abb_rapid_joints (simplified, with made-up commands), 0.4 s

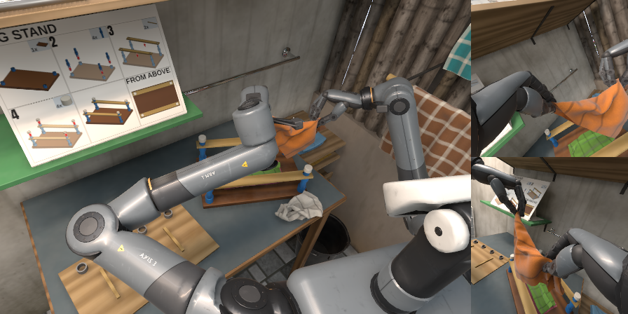R joints 36 36 6 117 78 -87 14, 562 -146 1175, 1 52 -85, 76 55 35, 0, tips 16 37 124, 24 50 125, 6 53 126, -13 48 121. L joints 68 65 -45 134 43 -72 78, 554 32 1233, 41 -29 -87, -88 15 -46, 0, tips 16 -42 124, 24 -56 126, 6 -49 125, -13 -48 121. Torso joints 655. Base. Camera -51 303 1730, 66 -23 -71, -27 -96 7
T_ROB_R: MoveAbsJ [35.5,35.8,6.2,117.2,78.2,-86.9,13.5], v10, fine, tool0;
T_ROB_R: g_MoveTo 0.0;
T_ROB_R: Set_thumb [15.7,36.6,124.4];
T_ROB_R: Set_index [23.7,50.1,124.8];
T_ROB_R: Set_middle [5.6,52.5,126.4];
T_ROB_R: Set_ring [-12.6,47.7,120.8];
T_ROB_L: MoveAbsJ [68.4,65.4,-45.1,133.9,43.4,-72.1,77.9], v10, fine, tool0;
T_ROB_L: g_MoveTo 0.0;
T_ROB_L: Set_thumb [15.9,-42.1,124.2];
T_ROB_L: Set_index [24.2,-55.5,125.9];
T_ROB_L: Set_middle [5.6,-48.9,124.9];
T_ROB_L: Set_ring [-12.6,-47.6,120.7];
Set_torso [654.9];
Set_base [0.0,0.0,0.0];

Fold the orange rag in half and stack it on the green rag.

T_ROB_R: MoveAbsJ [35.4,35.9,6.4,117.1,78.0,-87.0,14.3], v10, fine, tool0;
T_ROB_R: Set_thumb [20.6,69.6,108.9];
T_ROB_R: Set_index [21.9,30.6,115.3];
T_ROB_R: Set_middle [5.6,39.3,119.3];
T_ROB_R: Set_ring [-12.2,47.8,120.5];
T_ROB_L: MoveAbsJ [71.4,63.9,-46.1,133.0,43.5,-75.0,77.2], v30, fine, tool0;
T_ROB_L: Set_thumb [21.4,-74.2,108.7];
T_ROB_L: Set_index [22.9,-34.4,116.9];
T_ROB_L: Set_middle [5.6,-38.0,120.0];
T_ROB_L: Set_ring [-13.0,-48.1,121.2];
